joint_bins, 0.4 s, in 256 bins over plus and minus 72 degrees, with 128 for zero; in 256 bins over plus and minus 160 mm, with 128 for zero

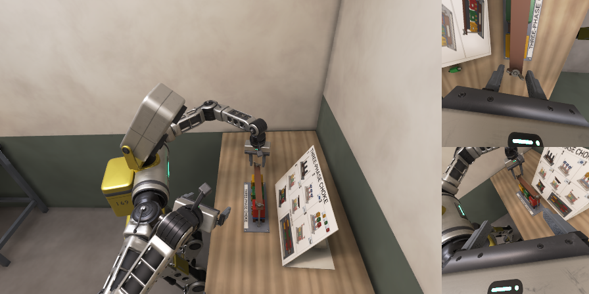R joints 93 109 -45 127 -30 79 -17, 245 -264 394, 38 72 -58, 83 -54 -13, 110. L joints 96 26 -90 82 -85 94 -56, 499 103 165, 0 0 -100, -92 39 0, 46. Torso joints 420. Base. Camera 251 -742 988, 8 77 -63, 98 -16 -8

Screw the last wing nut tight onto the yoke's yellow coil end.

128 129 127 129 128 127 127 255 129 128 125 128 129 126 219 106 130 128 128 128
